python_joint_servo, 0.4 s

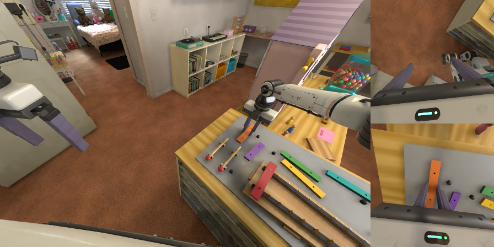R joints 87 25 -109 48 -78 73 63, 612 -264 26, 0 0 -100, -65 -76 0, 27. L joints 128 88 -100 128 109 -110 43, 293 372 259, 0 0 -100, 0 -100 0, 128. Torso joints 366. Base. Head 8 47. Camera 149 11 535, 68 9 -73, 13 -99 0
right.servo_j([1.517, 0.431, -1.905, 0.840, -1.365, 1.278, 1.092])
right.gripper.move(0.027)
left.servo_j([2.234, 1.533, -1.754, 2.233, 1.899, -1.927, 0.758])
left.gripper.move(0.128)
torso.move(0.366)
base.move(0.000, 0.000, 0.000)
head.move(0.133, 0.813)

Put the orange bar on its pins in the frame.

right.servo_j([1.572, 0.472, -1.918, 0.929, -1.359, 1.300, 1.133])
right.gripper.move(0.000)
left.servo_j([2.233, 1.534, -1.754, 2.235, 1.898, -1.927, 0.758])
